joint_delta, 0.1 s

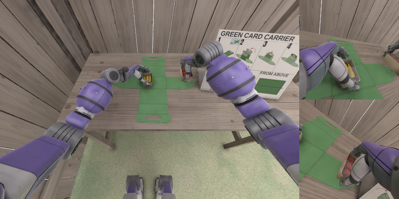R joints 64 32 -35 93 27 -77 34, 604 -196 878, 0 0 -100, 100 -3 0, 73, tips 15 3 124, 21 91 125, 4 92 125, -13 92 122. L joints 54 17 -28 77 63 -42 25, 608 11 851, -1 -80 -60, -100 2 -1, 90, tips 15 5 124, 21 -100 125, 4 -99 126, -13 -99 121. Torso joints 437. Base. Head 0 57. Camera 154 0 1306, 54 0 -84, 0 -100 0

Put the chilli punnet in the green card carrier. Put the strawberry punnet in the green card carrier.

R501498499500499498501485t500510500i500494500m500497500r500498500 L513524497558437454571506t500506500i500495500m500494500r500494500 B500500500
